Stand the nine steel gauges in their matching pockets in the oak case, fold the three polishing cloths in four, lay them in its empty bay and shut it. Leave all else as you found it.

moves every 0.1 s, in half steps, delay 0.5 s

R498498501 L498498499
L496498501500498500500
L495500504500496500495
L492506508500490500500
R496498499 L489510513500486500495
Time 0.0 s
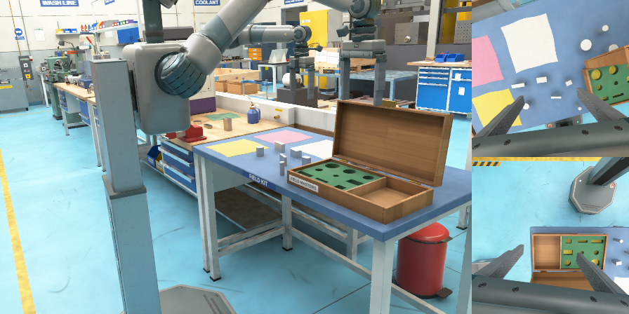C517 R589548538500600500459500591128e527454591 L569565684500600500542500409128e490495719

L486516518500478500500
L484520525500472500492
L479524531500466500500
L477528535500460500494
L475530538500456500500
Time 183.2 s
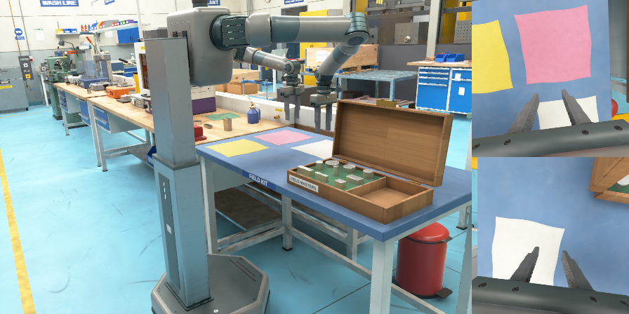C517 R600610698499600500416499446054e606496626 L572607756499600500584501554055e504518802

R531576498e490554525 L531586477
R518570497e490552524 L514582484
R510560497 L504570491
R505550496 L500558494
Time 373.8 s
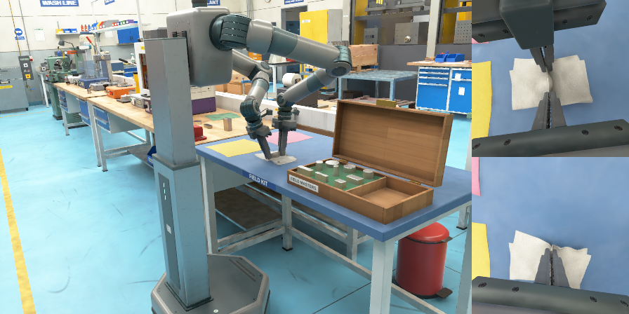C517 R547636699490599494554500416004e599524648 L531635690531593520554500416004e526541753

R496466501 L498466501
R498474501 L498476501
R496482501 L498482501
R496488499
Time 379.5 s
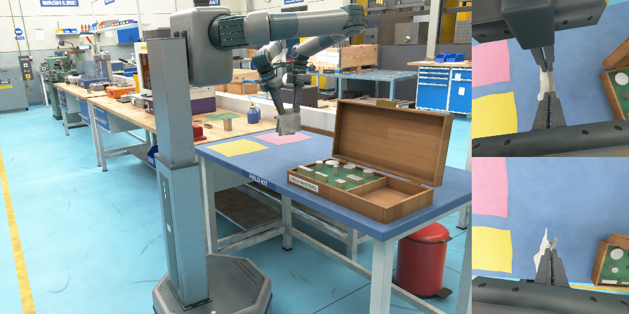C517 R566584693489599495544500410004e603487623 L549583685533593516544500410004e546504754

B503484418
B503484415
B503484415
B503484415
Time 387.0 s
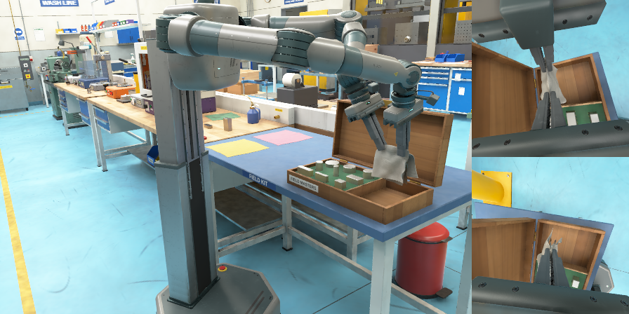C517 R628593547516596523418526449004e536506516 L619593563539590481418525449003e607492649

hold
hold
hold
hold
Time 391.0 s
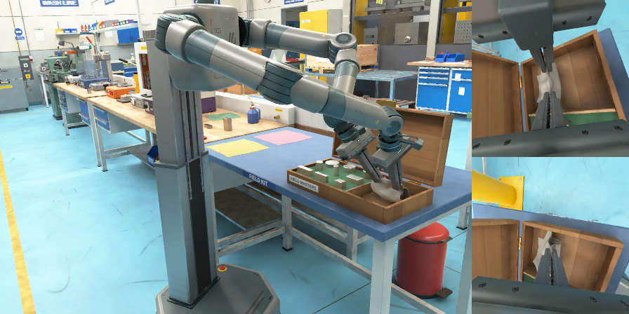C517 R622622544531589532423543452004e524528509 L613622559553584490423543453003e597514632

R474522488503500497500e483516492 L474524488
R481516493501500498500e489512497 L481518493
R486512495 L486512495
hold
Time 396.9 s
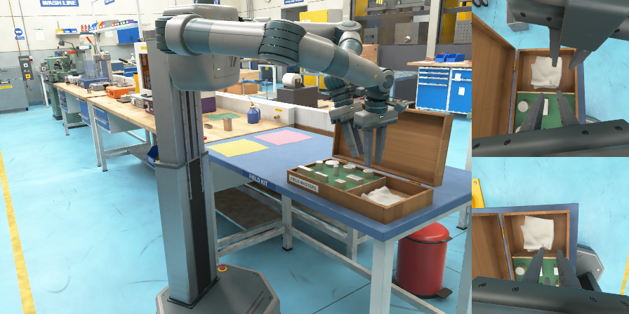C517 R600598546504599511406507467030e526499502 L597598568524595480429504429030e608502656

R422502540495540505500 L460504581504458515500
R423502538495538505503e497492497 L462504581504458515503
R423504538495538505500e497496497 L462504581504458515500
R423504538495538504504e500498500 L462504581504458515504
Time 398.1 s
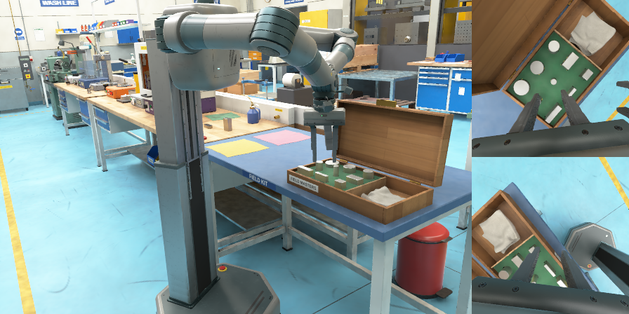C517 R565600563502600502404501529052e522494498 L580601605507600497489498401052e611508681

hold
hold
hold
L496498501
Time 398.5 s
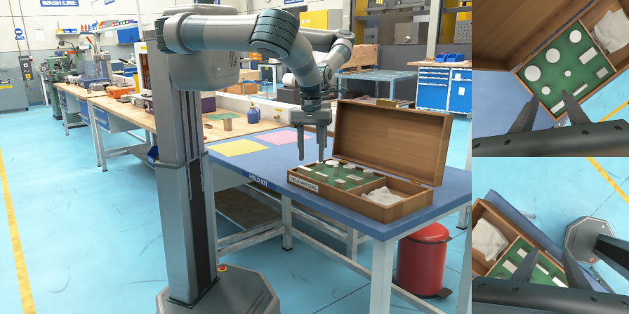C517 R556601567501600500410500543055e522496499 L576601614502600499506499400055e610509688

hold
hold
hold
hold
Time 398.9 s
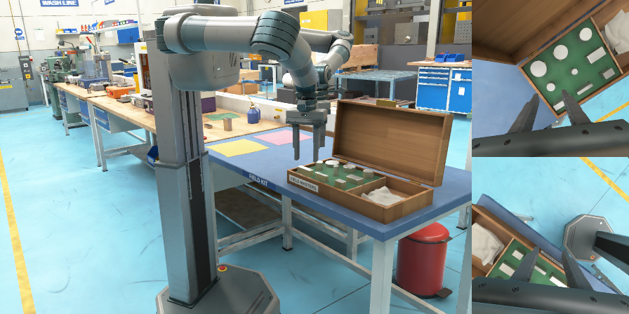C517 R554601568500600500412499547055e522497499 L574601617500600500511500401055e610510690

R495500497 L496498499
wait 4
B500500501
B499501505
B498502513
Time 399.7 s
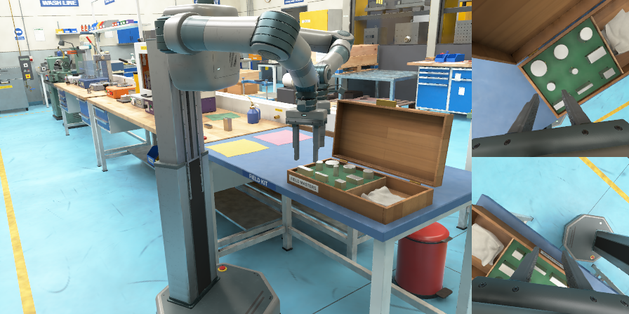C517 R554601568499600500412499547055e522497499 L574601617500600500511500401055e610510690

B497503523
B495504533
B493506543
B492508551
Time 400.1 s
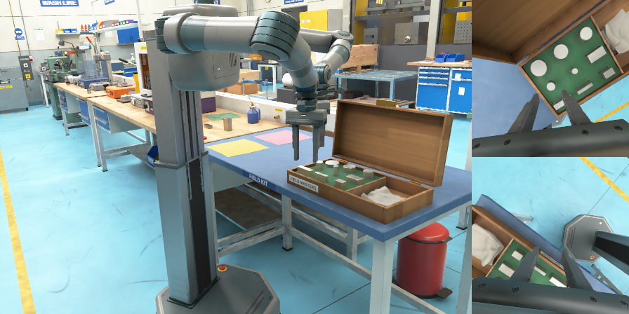C517 R554601569499600500412499547055e523497499 L574601618500600500511500401055e610510691

B491509558
B490509565
B488509572
B488510577
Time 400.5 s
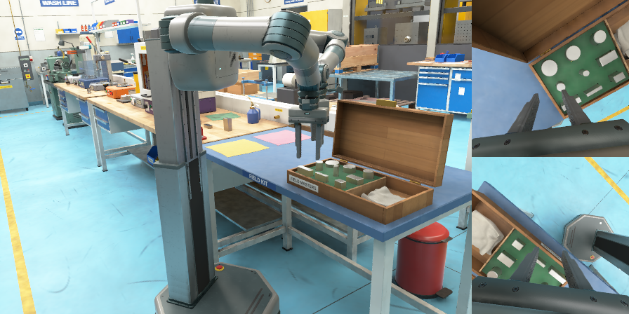C517 R559601579499600500408499539055e534497507 L575601630500600500520500402055e603510706

B487511580
B487512583
B486512585
B486511585
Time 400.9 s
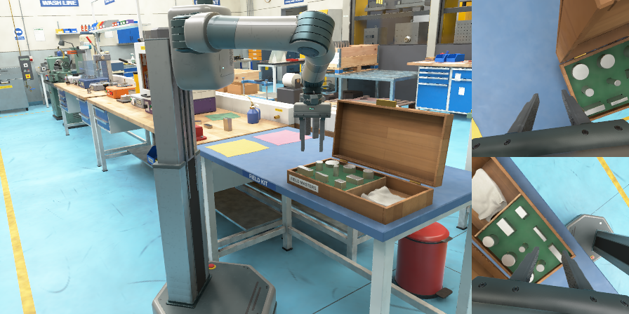C517 R566601607499600500402499519055e554497528 L571601660500600500540500408055e586510736

B486511584
B487511582
B488511579
B488510574
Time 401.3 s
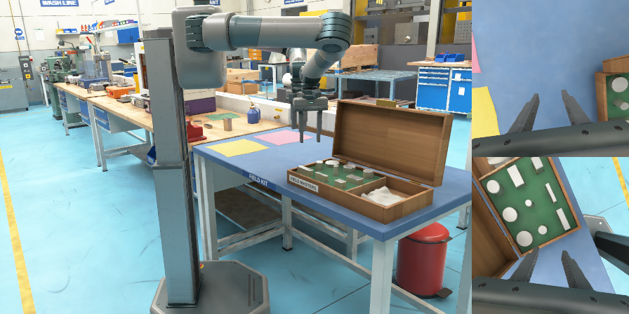C517 R568601636499600500400499498055e574497560 L561601689500600500558500419055e556510770

B489509569
B490508562
B491508555
B493507547
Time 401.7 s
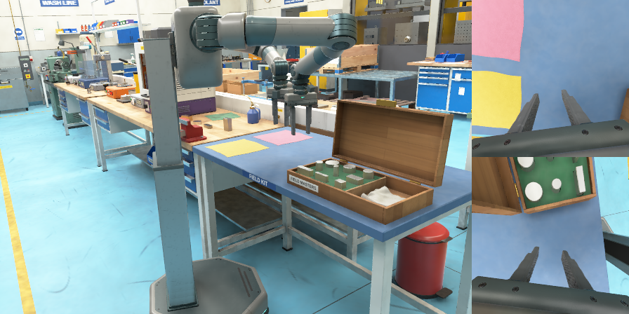C517 R562601668499600500403499474055e586497596 L543601717500600500576500435055e519510795

B494505538
B496504529
B497503519
hold
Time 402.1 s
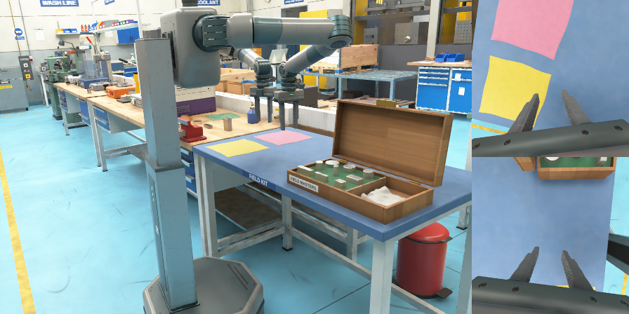C517 R551601693500600499411499455055e590497624 L523601738500600500587500451055e487510808

hold
hold
hold
hold
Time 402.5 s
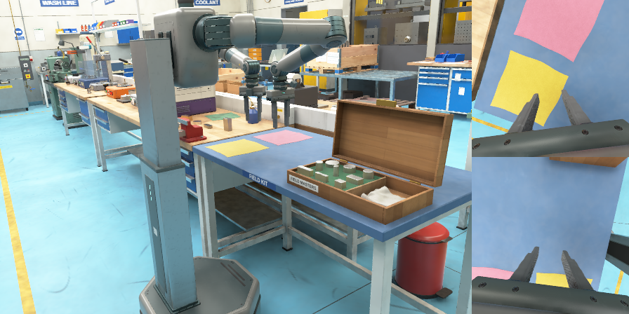C517 R546601702500600499414499449055e589497639 L515601744500600500591500458055e471510812

hold
R494500502 L494500502500498500500
R491502505 L491502505500494500500
R482506511 L484504511500488500500
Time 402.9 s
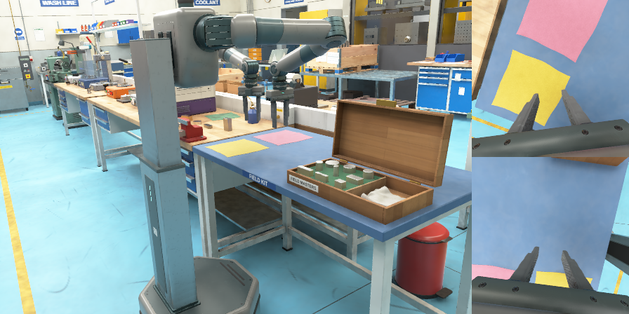C517 R546601702499600500414499449055e589497639 L515601744500600500591500458055e471510812

R476508517 L476508519500482500500
R465512524500498500500 L468512527500474500500
R457514531 L460516534500468500500
R447518535 L453518540500462500500
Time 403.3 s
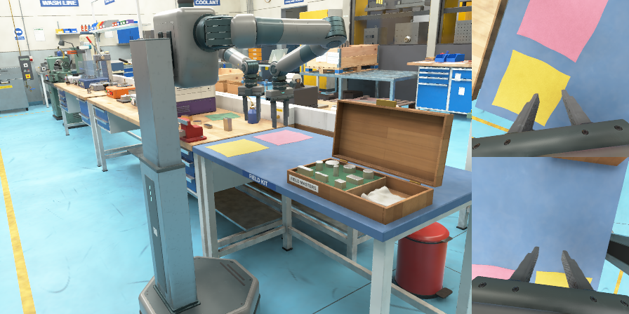C517 R546601702500600500414499449055e589497639 L514601745500600500591500459055e470510813

R443520541 L448520545500458500500
R439520544502498499500 L445520548500454500500
R437522544 L443522549502454499500
R437522544e467528569 L443522549502452499500
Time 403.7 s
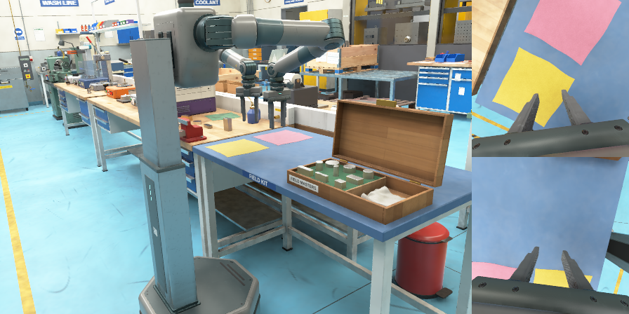C517 R541603705499600500414499448055e588499645 L511603748500600500595500470055e464511815

R439522544500498500500 L445522548502454499500
R439522544500498500500 L444522546500454500500e421500515
R439522544 L444522546500454500500
R439522544502498499500 L442522547500454500500
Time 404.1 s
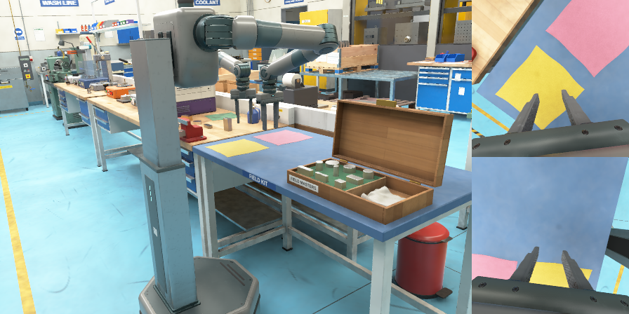C517 R533607712500600500415500448055e584504654 L503606756500600499600500493055e452514819

R439522542502498499500 L445522548500454500500
R441520541 L446520546500456500500
R446518538 L451518542500458500500
R453516534500498500500 L458516536502464499500
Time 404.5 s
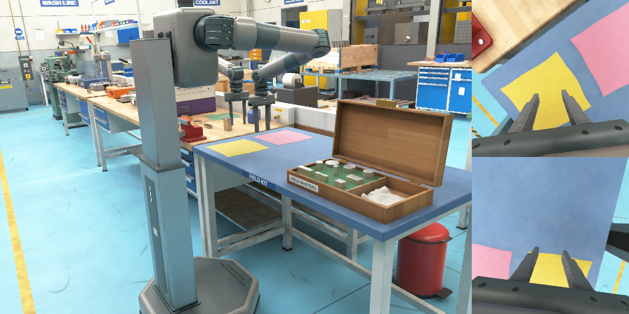C517 R523610719500600499415499447055e578508665 L494610764500600500598500517055e439514822

R462514527 L464512528500470500500
R472510518 L475508521501478502500
R480506512 L481506514501484502500
R487502506
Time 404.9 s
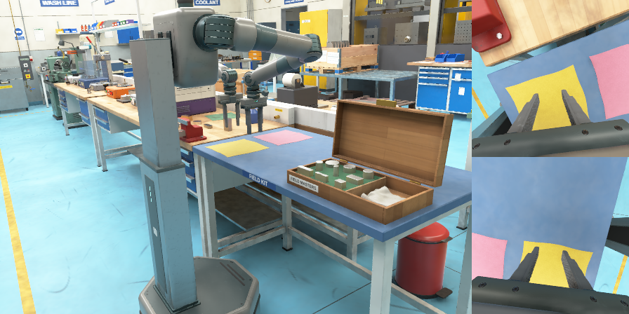C517 R514614726500600500416500446055e572513674 L486614771500600500591500540055e426515823

L494500502
hold
hold
hold
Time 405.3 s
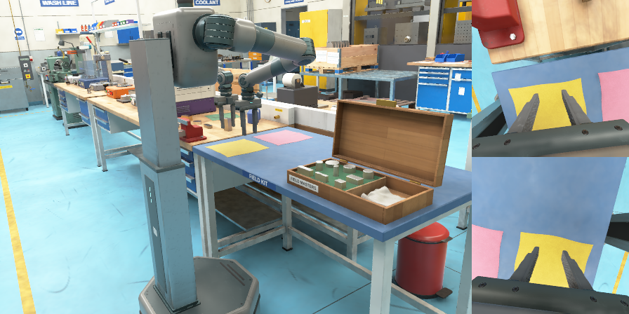C517 R509616730500600499416500446055e568515679 L481616776500600500584500554055e420514823

hold
hold
R501498496 L501498496
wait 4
R498504494 L499502496
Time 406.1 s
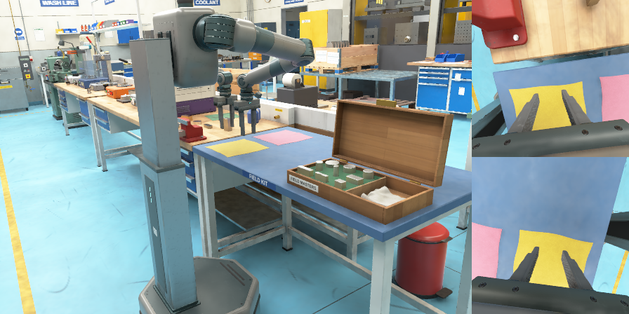C517 R509616731500600500416500446055e567516679 L481616776500600500584500555055e419514823

R498510492 L498510494
R497522490 L497520490
R497532488 L495532489
R496546485e493528498 L494544485
R495556481 L493556481
R492564477 L492562479e518536491
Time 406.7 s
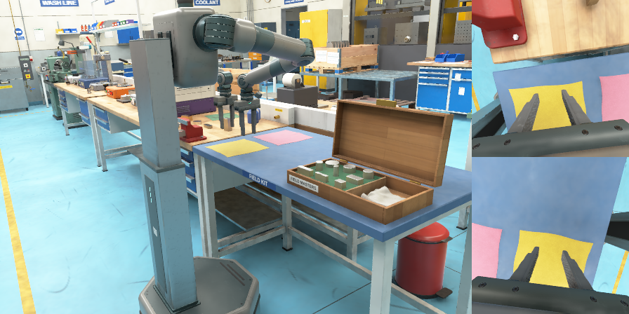C517 R509617730500600500416500445055e568516679 L481617776500600500584500555055e419515823

R494564477 L490566480e521532492
R494560479 L493560481e518532491
R495550481 L493550483e514528492
R496538485 L496538486
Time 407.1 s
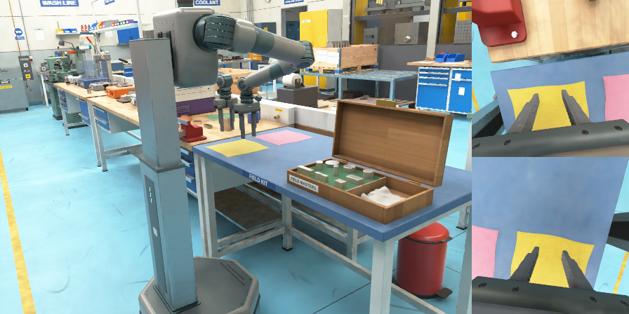C517 R508623729500600499416500446055e567520679 L480623774500600500584500555055e421518822

R497526488 L495526491
L496514495
R499506496
hold
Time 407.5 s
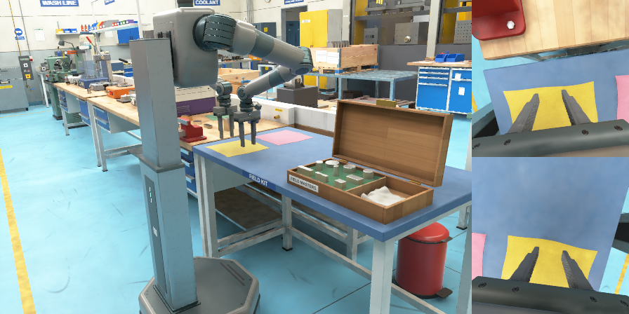C517 R507631726500600500416500446055e565527677 L479632772499600500584501555055e424524820

hold
hold
hold
R497500497 L499500496
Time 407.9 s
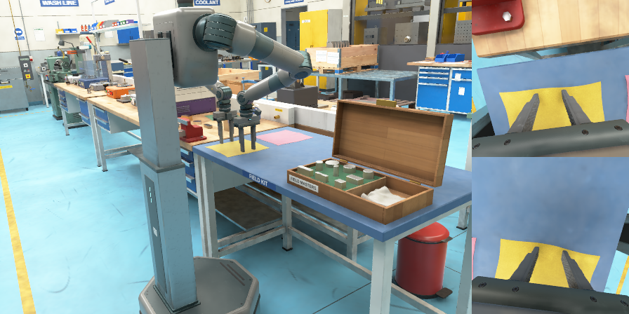C517 R507636725500600500416500446055e565529677 L479636771500600500584500555055e424526820

R498504499 L499502496
R499506498 L499506496
R499506498 L499506498
R499506496 L499506498
R499504496502500499491 L499504498500500500491
R499504496 L499504498
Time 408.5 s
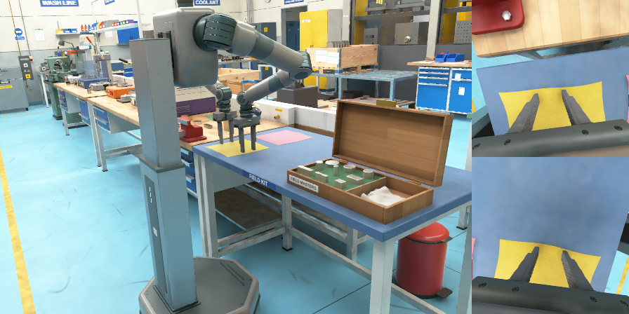C517 R507636725500600500416500446055e564529676 L478636771500600500584500555055e424526819

hold
hold
L499502498500500500500
hold
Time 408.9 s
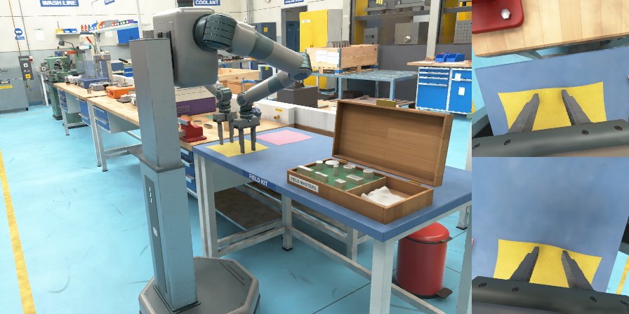C517 R507637725500600500416500445055e564530676 L478637771500600500584500555055e424527819

R499504498500500500490 L499502498500500500490
hold
hold
hold
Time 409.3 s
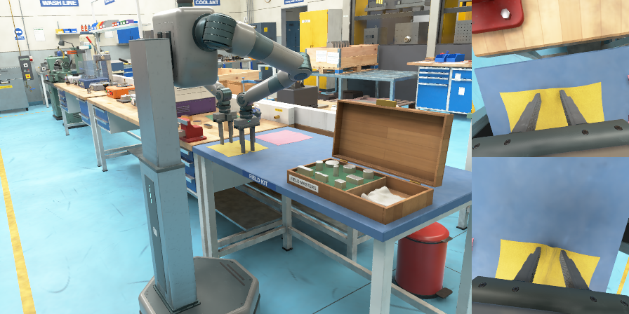C517 R507637725500600500416500445046e564530676 L479637771500600500584500555046e424527819

R501502498500500500491 L499504498500500500492
hold
R501504498500500500490 L498502499500500500490
hold
R501504496500500500492 L498502499500500500491
